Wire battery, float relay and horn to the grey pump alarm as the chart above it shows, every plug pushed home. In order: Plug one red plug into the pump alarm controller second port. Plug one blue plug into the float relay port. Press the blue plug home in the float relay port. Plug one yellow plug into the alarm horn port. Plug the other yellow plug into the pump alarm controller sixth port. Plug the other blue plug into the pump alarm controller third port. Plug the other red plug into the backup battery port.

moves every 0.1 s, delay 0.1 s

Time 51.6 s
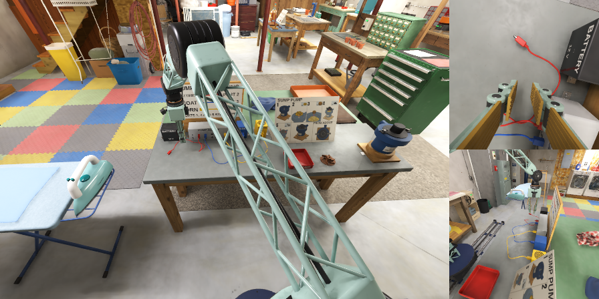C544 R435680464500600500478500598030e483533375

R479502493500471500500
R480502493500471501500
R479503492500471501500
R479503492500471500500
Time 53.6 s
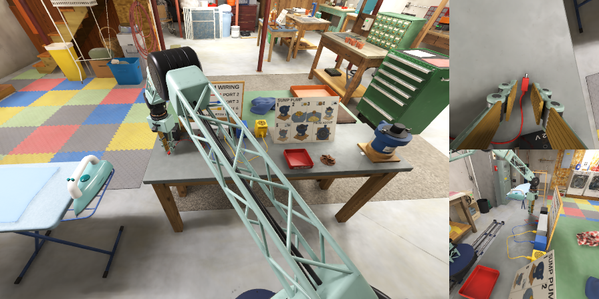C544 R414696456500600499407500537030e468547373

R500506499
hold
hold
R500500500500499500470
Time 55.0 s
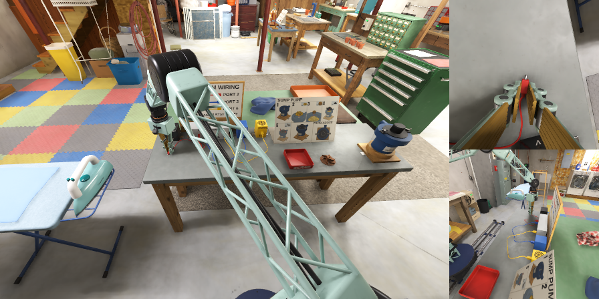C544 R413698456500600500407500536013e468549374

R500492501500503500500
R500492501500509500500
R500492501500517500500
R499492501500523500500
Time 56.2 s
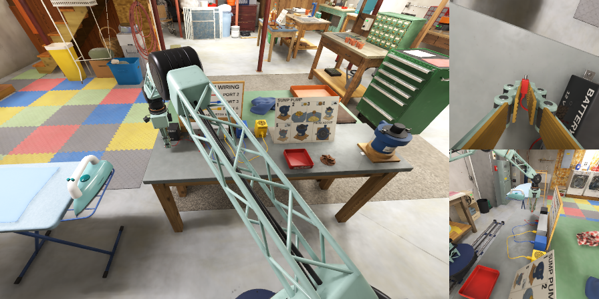C544 R412689460500600499481501598013e468547374

R498498507500529500500
R498498508500530500500
R499499508500530500500
R499500508501529500500
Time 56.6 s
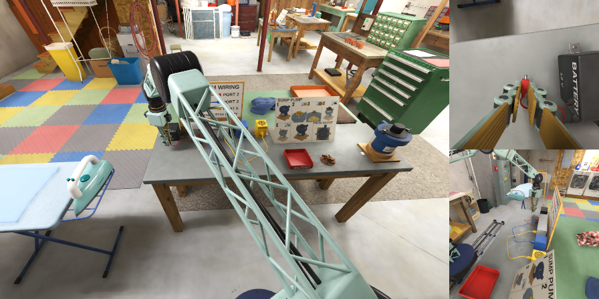C544 R411688463500600499527500596013e468550375

R499500508501529500500
R499499508500530500500
R499499508500530501500
R498501508501529501500
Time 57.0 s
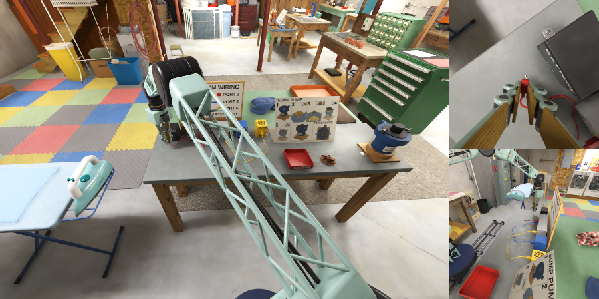C544 R411688467500600499572500570013e469555377

R499501508501529500500
R499500508500530500500
R499500508500529500500
R499501508500527500500
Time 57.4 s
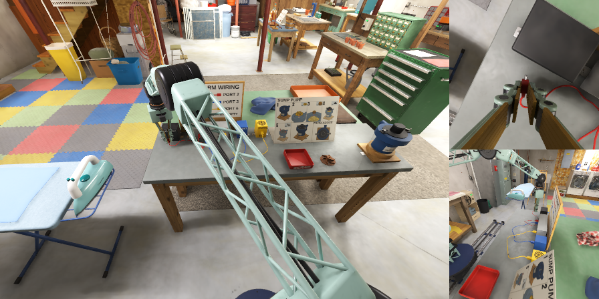C544 R410688471500600500595500531013e469559378

R499502507500523500500
R499501508501515500500
R500500507501507500500
R500501504
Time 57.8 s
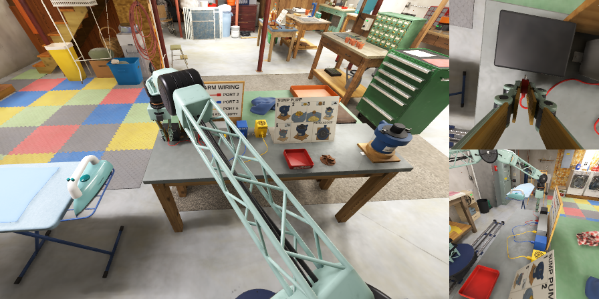C544 R410688474500600500600500507013e469563379

hold
hold
R500500503500501500500
R500500506
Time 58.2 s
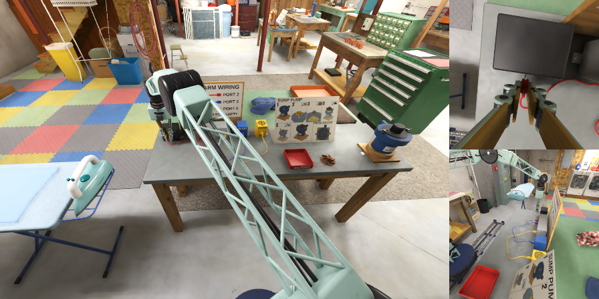C544 R410688475500600500600500506013e469564380

R500501507
R499500507
R499500508
R499500509
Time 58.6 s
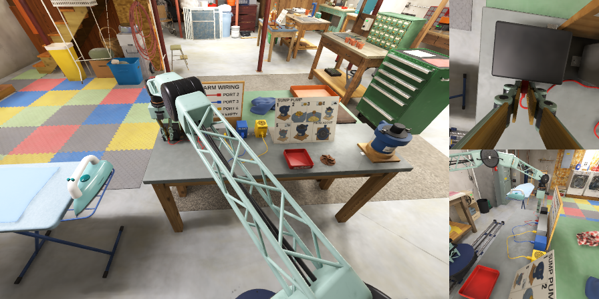C544 R410688477500600499600500505013e469570381

R499500511
R499500511
R499500509
hold
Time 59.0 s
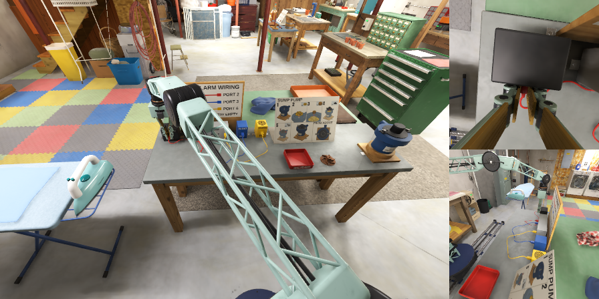C544 R410688479501600498600499505013e469576383

hold
R499500503
R500500499
R500500499
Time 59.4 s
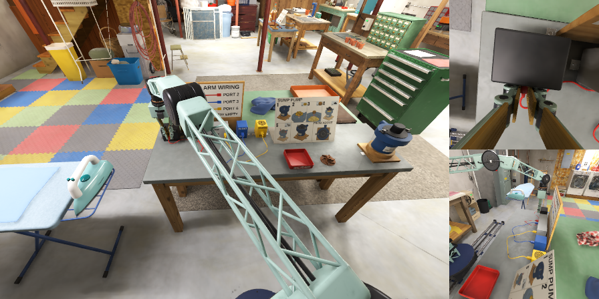C544 R410688479500600499600500505013e469575382

hold
hold
R500500499500500500517
hold
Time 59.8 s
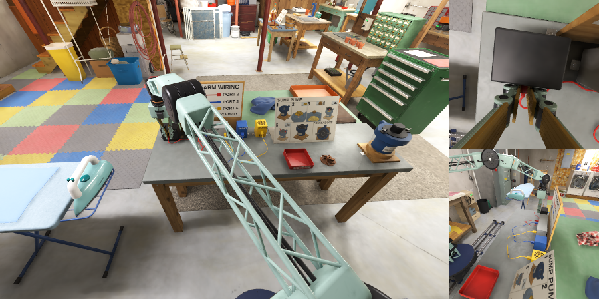C544 R410688479500600500600500505014e469572382

hold
R500499500
R501495497
R501488492
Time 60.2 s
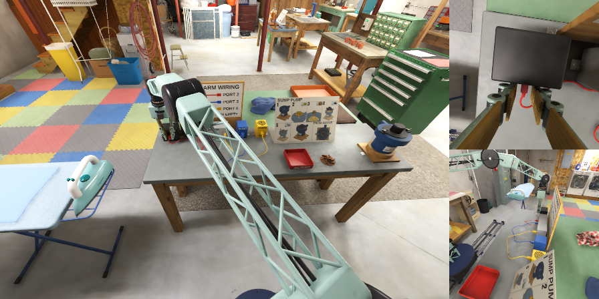C544 R410688478500600500600500505030e469571381

R501479485
R501473480
R501467477499500500540
R501463475499500499540
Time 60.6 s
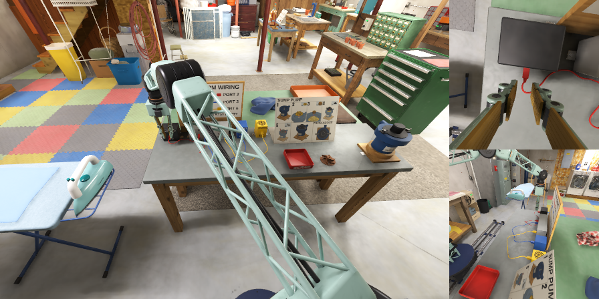C544 R410679472499600501600501505030e470556378

R502463476499500499540
R502465476499500499540
R502469480498500499539
R501475484
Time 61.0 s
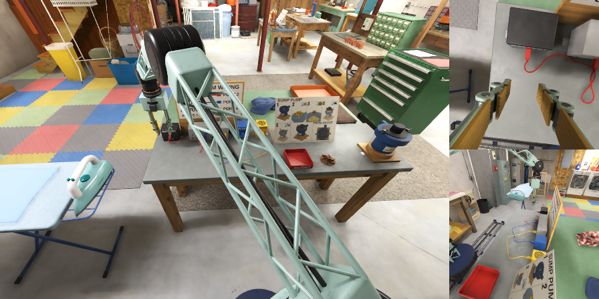C544 R411663461499600502600501505063e471535369

R500484490
R500494495
hold
R500501501499500500500
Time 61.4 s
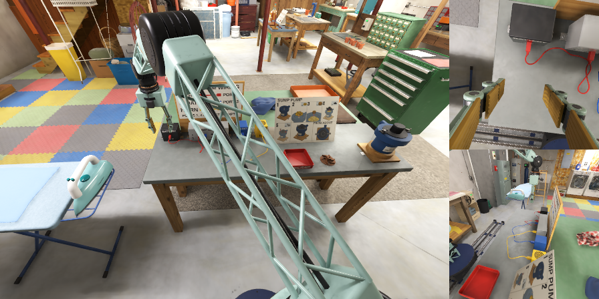C544 R411657457500600500600500505081e472528366

hold
hold
hold
hold
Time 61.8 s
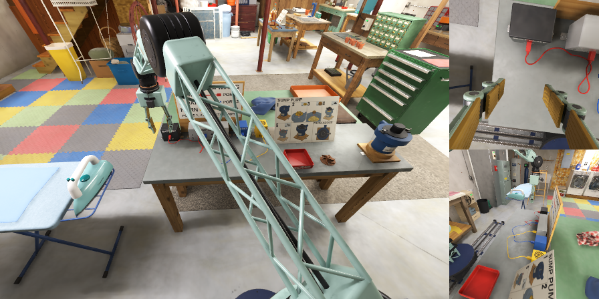C544 R411657457500600500600500505081e472528366

hold
hold
hold
hold
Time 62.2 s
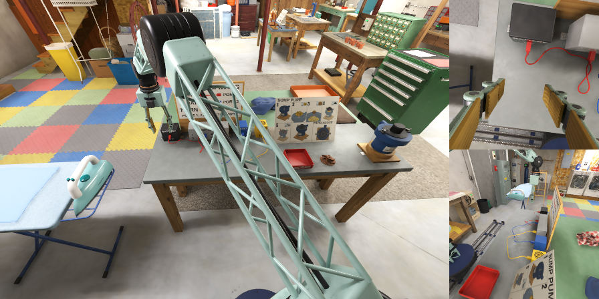C544 R411657457500600500600500505081e472528366

hold
hold
hold
hold
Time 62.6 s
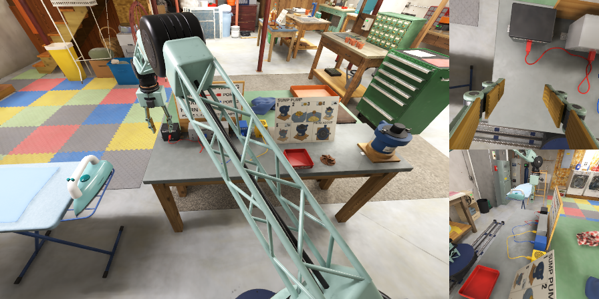C544 R411657457500600500600500505081e472528366

done
